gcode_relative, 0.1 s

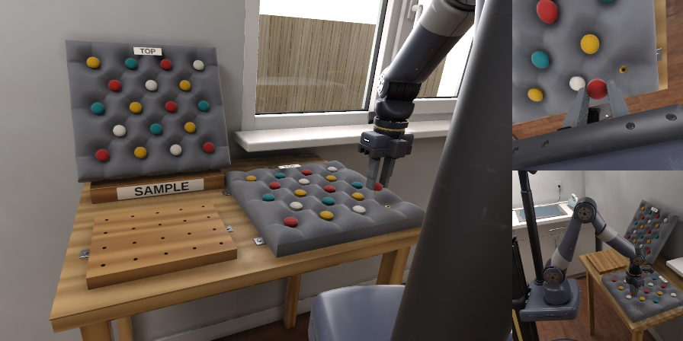R 469 -28 76, 0 1 -100, 37 -93 -1, 28. Base. Camera -195 273 359, 93 -2 -37, -1 -100 5

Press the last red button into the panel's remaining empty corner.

G91 G1 X3.8 Y-13.0 Z0.2 A0.0 B0.0 C0.0 S20.9
